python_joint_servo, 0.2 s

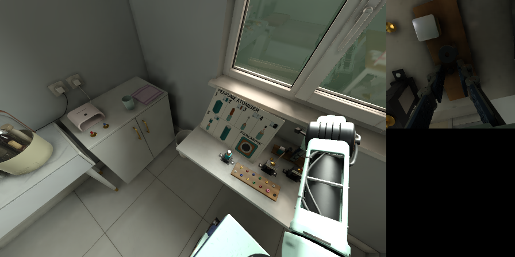R joints -19 78 -31 53 38 57 70, 681 66 37, 0 1 -100, 99 15 0, 26. Torso joints 388. Base. Camera -28 191 798, 43 45 -78, 72 -69 0
arm.servo_j([-0.326, 1.365, -0.538, 0.928, 0.660, 0.989, 1.222])
arm.gripper.move(0.026)
torso.move(0.388)
base.move(0.000, 0.000, 0.000)

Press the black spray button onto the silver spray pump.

arm.servo_j([-0.328, 1.368, -0.541, 0.924, 0.656, 0.992, 1.225])
